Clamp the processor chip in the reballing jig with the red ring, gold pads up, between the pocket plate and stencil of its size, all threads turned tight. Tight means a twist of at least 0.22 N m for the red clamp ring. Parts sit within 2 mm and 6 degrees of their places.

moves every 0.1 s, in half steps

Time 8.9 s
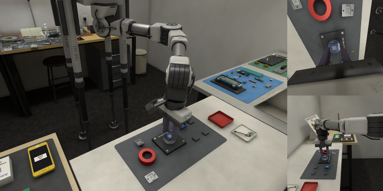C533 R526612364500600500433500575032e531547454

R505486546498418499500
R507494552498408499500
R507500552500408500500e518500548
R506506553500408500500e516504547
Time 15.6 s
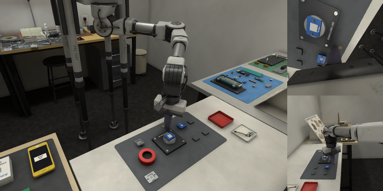C533 R526621382501600499408501539000e538549472

R491504500500536500500
R488504501500536500500
R490504502500536500500
R490504502502536501500
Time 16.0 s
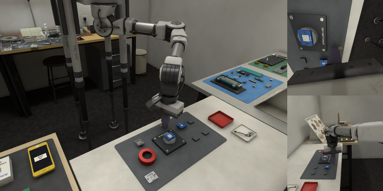C533 R524621382501600498422502562000e538549472

R492504503502536501500
R492504503500536500500
R490504507500526500500
R492504507500514500500
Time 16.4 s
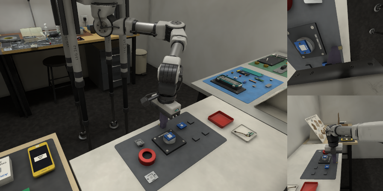C533 R522621383500600498439502579000e538548472

R495504506
R498504504
hold
hold
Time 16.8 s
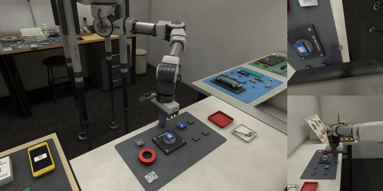C533 R521621384500600498441502581000e538548473

hold
R501502503
R498502504
R498500504
hold
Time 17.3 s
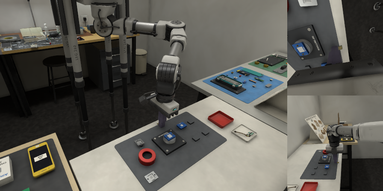C533 R521621384500600498441502581000e538548473

R502494501
R502490501500498500500
R493492510503484499500
R484496521503470499523
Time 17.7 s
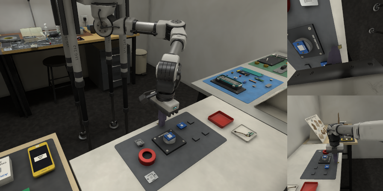C533 R520620385500600499437501578000e538547473

R481500527502464501500
R482502525501460503500
R487502514501438503500
R496502505500414500500
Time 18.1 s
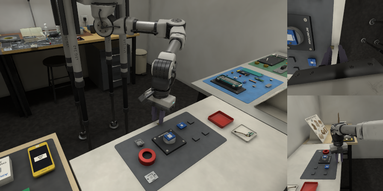C533 R517620390499600500414499551023e539547477

R500500500500402500500
R500500500500400500500
R500500500500400500500
R500502500501404498500e501506503
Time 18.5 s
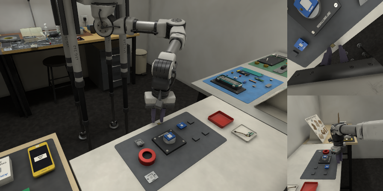C533 R517620390499600500402499479023e539546477

R502504501501426498500
R501506498500452500500
R501508498500474500500
R500508500500488500500
